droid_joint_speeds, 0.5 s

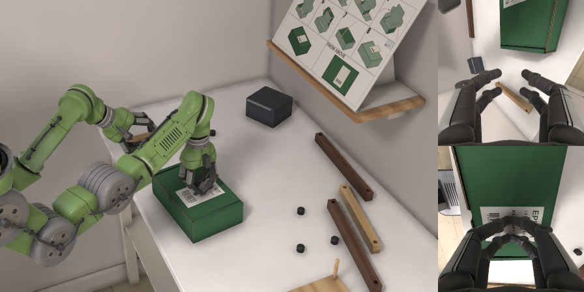R joints -19 34 47 25 50 -135 69, 621 -12 92, 1 0 -100, 100 0 1, 0, tips 18 -6 145, 18 3 144, -18 3 144, -18 -6 145. L joints -3 -25 62 97 32 -107 37, 563 178 160, 71 -1 -71, -71 0 -71, 33, tips 19 25 147, 18 -24 146, -18 -24 146, -18 25 147. Torso joints 685. Base. Camera 25 -1073 1125, 43 68 -59, 85 -53 0

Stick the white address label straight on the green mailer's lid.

[0.00, -0.02, -0.01, 0.02, -0.02, 0.02, -0.02, 1.00, 0.000, -0.022, 0.012, 0.000, 0.027, 0.021, 0.000, 0.028, 0.020, 0.000, -0.029, 0.020, 0.12, 0.10, 0.08, -0.15, 0.15, -0.13, -0.03, 0.74, 0.000, 0.000, 0.000, 0.000, 0.000, 0.000, 0.000, 0.000, 0.000, 0.000, 0.000, 0.000, 0.000, 0.000, 0.000, 0.000]
